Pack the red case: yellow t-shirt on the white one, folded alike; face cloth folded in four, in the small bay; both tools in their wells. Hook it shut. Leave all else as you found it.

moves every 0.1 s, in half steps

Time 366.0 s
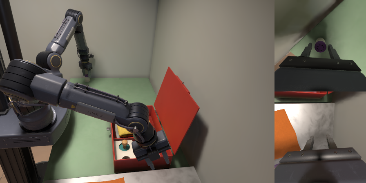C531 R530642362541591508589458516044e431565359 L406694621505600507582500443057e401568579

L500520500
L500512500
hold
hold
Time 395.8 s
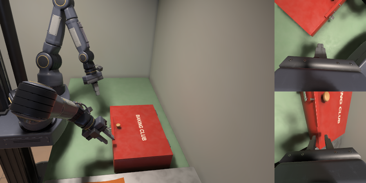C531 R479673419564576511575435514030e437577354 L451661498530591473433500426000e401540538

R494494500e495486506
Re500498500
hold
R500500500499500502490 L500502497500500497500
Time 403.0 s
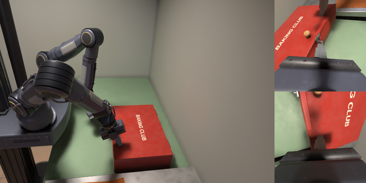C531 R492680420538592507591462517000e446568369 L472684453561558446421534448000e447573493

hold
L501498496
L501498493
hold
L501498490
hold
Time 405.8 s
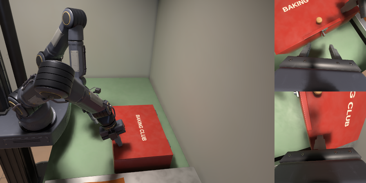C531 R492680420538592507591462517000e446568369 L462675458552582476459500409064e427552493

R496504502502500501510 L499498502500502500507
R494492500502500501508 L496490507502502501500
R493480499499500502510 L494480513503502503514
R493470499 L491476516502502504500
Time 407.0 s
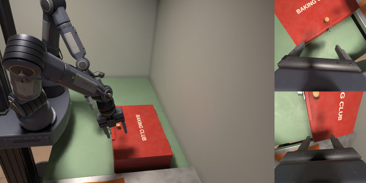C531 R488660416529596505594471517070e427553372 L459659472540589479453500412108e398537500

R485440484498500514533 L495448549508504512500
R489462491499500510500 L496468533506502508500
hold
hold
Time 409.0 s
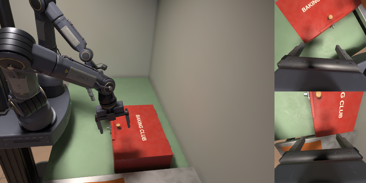C531 R486650413520598504596479517110e421550372 L459650480533593482451500413110e389536499

done
